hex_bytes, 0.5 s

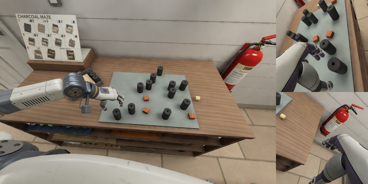R 569 338 121, 0 100 0, 21 0 98, 96, tips 15 -12 123, 21 106 124, 4 106 125, -13 107 122, -28 104 102. L -130 495 293, 0 100 0, -92 0 -39, 66, tips 14 -6 124, 24 -87 125, 6 -88 126, -10 -41 66, -21 -39 60. Base. Head 12 52. Camera 601, 0 79 61, 100 0 0

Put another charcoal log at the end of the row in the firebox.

8008008008008008000008008008008008008008008008008008008008008008008DA7D37FF8017F481E4F2800800800800800800800800800800800800800800800800800800800800
